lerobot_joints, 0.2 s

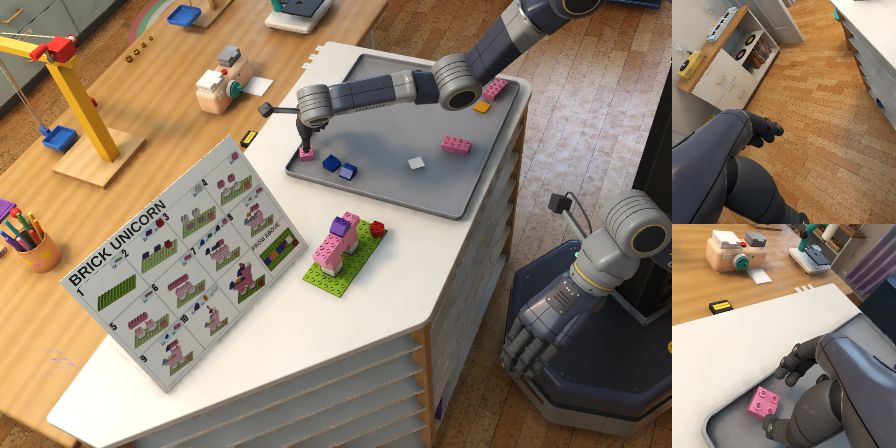R joints 32 48 -20 48 -23 -92 101, 540 -533 62, 15 -8 -98, -45 -89 0, 39, tips 15 20 124, 24 74 126, 6 74 125, -10 40 66, -21 39 59. L joints 46 52 -52 108 35 -98 26, 516 231 235, 0 0 -100, -100 0 0, 96, tips 15 12 123, 21 -106 124, 4 -106 125, -13 -107 122, -28 -104 102. Torso joints 573. Base. Camera 909 553 1139, -22 -59 -78, -86 49 -14
{"right_j1.pos": 31.8, "right_j2.pos": 48.4, "right_j3.pos": -20.2, "right_j4.pos": 48.5, "right_j5.pos": -23.2, "right_j6.pos": -91.8, "right_j7.pos": 100.9, "right_grip.pos": 41, "right_thumb_x.pos": 15.1, "right_thumb_y.pos": 19.9, "right_thumb_z.pos": 124.0, "right_index_x.pos": 23.6, "right_index_y.pos": 73.9, "right_index_z.pos": 125.6, "right_middle_x.pos": 6.4, "right_middle_y.pos": 73.9, "right_middle_z.pos": 125.1, "right_ring_x.pos": -10.0, "right_ring_y.pos": 40.3, "right_ring_z.pos": 65.8, "right_little_x.pos": -21.2, "right_little_y.pos": 39.5, "right_little_z.pos": 59.2, "left_j1.pos": 45.9, "left_j2.pos": 52.3, "left_j3.pos": -51.9, "left_j4.pos": 107.6, "left_j5.pos": 34.6, "left_j6.pos": -98.3, "left_j7.pos": 26.1, "left_grip.pos": 100, "left_thumb_x.pos": 15.1, "left_thumb_y.pos": 12.0, "left_thumb_z.pos": 123.1, "left_index_x.pos": 21.1, "left_index_y.pos": -105.7, "left_index_z.pos": 124.2, "left_middle_x.pos": 4.0, "left_middle_y.pos": -106.2, "left_middle_z.pos": 125.3, "left_ring_x.pos": -12.5, "left_ring_y.pos": -106.9, "left_ring_z.pos": 121.5, "left_little_x.pos": -28.1, "left_little_y.pos": -104.4, "left_little_z.pos": 102.2, "t1.pos": 572.6, "forward.pos": 0.0, "left.pos": 0.0, "turn_left.pos": 0.0}

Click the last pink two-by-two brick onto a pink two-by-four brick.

{"right_j1.pos": 31.3, "right_j2.pos": 47.5, "right_j3.pos": -20.1, "right_j4.pos": 45.4, "right_j5.pos": -23.5, "right_j6.pos": -88.6, "right_j7.pos": 102.9, "right_grip.pos": 38, "right_thumb_x.pos": 15.1, "right_thumb_y.pos": 21.9, "right_thumb_z.pos": 124.0, "right_index_x.pos": 23.6, "right_index_y.pos": 71.9, "right_index_z.pos": 125.6, "right_middle_x.pos": 6.4, "right_middle_y.pos": 72.9, "right_middle_z.pos": 125.1, "right_ring_x.pos": -10.0, "right_ring_y.pos": 40.3, "right_ring_z.pos": 65.8, "right_little_x.pos": -20.9, "right_little_y.pos": 39.5, "right_little_z.pos": 59.3, "left_j1.pos": 45.9, "left_j2.pos": 52.3, "left_j3.pos": -51.9, "left_j4.pos": 107.6, "left_j5.pos": 34.6, "left_j6.pos": -98.3, "left_j7.pos": 26.1, "left_grip.pos": 100, "left_thumb_x.pos": 15.1, "left_thumb_y.pos": 12.0, "left_thumb_z.pos": 123.1, "left_index_x.pos": 21.1, "left_index_y.pos": -105.7, "left_index_z.pos": 124.2, "left_middle_x.pos": 4.0, "left_middle_y.pos": -106.2, "left_middle_z.pos": 125.3, "left_ring_x.pos": -12.5, "left_ring_y.pos": -106.9, "left_ring_z.pos": 121.5, "left_little_x.pos": -28.1, "left_little_y.pos": -104.4, "left_little_z.pos": 102.2, "t1.pos": 572.6, "forward.pos": 0.0, "left.pos": 0.0, "turn_left.pos": 0.0}
